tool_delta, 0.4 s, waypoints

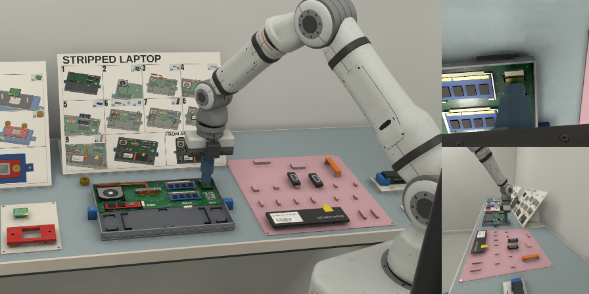R 38 887 1561, 0 100 -1, 96 0 27, 0. Base. Camera 923, 4 46 89, 100 -8 0

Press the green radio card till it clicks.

R500500513500501500500 B500500500
